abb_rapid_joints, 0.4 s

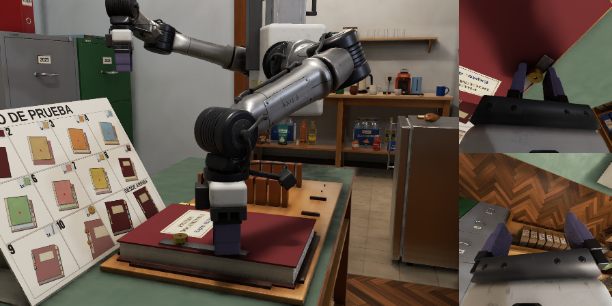R joints 103 -1 -81 74 -80 102 -104, 508 102 330, 0 0 -100, 0 100 0, 94. L joints 17 93 -41 63 104 -70 -35, 311 796 67, 0 0 -100, 7 100 0, 32. Torso joints 331. Base. Camera 405 1439 340, -15 -97 -20, -99 15 0
T_ROB_R: MoveAbsJ [103.3,-0.6,-81.0,73.6,-79.5,102.0,-103.6], vmax, fine, tool0;
T_ROB_R: g_MoveTo 94.0;
T_ROB_L: MoveAbsJ [16.7,93.0,-41.1,62.8,104.2,-69.7,-35.0], vmax, fine, tool0;
T_ROB_L: g_MoveTo 31.9;
Set_torso [331.3];
Set_base [0.0,0.0,0.0];

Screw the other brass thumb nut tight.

T_ROB_L: MoveAbsJ [16.0,92.8,-40.2,62.5,103.9,-70.1,21.2], vmax, fine, tool0;
T_ROB_L: g_MoveTo 0.0;
Set_base [0.1,-0.2,0.0];
